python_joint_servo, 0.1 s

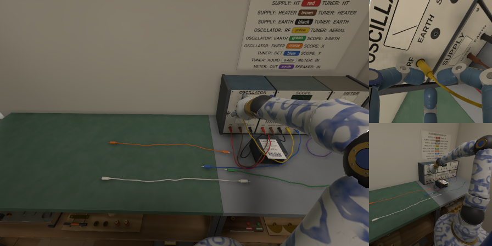R joints 61 19 60 108 120 -12 46, 656 -91 193, 81 -5 -58, -58 5 -81, 18, tips 0 -17 133, 15 9 132, -14 8 133. Torso joints 385. Base. Head 1 39. Camera 25 152 620, 78 2 -63, 2 -100 0
arm.servo_j([1.070, 0.338, 1.048, 1.890, 2.101, -0.210, 0.810])
arm.gripper.move(0.018)
arm.move_thumb(0.000, -0.017, 0.133)
arm.move_index(0.015, 0.009, 0.132)
arm.move_middle(-0.014, 0.008, 0.133)
torso.move(0.385)
base.move(0.000, 0.000, 0.000)
head.move(0.020, 0.680)

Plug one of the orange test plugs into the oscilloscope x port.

arm.servo_j([0.890, 0.233, 0.879, 1.916, 2.063, -0.320, 1.095])
arm.move_thumb(0.000, -0.018, 0.133)
arm.move_middle(-0.015, 0.009, 0.132)
head.move(0.020, 0.682)
